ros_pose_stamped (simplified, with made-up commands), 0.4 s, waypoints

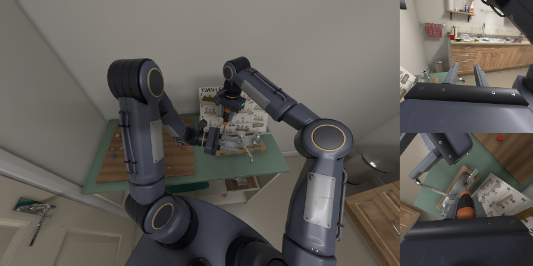R 507 119 1121, 0 0 -100, 29 96 0, 29. L 391 38 1099, 23 -97 -5, -97 -23 0, 36. Base. Head 25 52. Camera 42 34 1583, 56 26 -79, 43 -90 0
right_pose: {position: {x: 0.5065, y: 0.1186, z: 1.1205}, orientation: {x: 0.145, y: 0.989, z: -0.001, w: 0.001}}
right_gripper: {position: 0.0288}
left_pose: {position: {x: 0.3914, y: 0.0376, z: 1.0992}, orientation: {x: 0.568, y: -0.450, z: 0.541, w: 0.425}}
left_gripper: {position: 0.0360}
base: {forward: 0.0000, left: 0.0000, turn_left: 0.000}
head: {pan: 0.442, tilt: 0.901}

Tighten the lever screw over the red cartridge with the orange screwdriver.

right_pose: {position: {x: 0.5071, y: 0.1170, z: 1.1157}, orientation: {x: 0.305, y: 0.952, z: 0.000, w: -0.002}}
right_gripper: {position: 0.0004}
left_pose: {position: {x: 0.3915, y: 0.0374, z: 1.0991}, orientation: {x: 0.568, y: -0.450, z: 0.542, w: 0.425}}
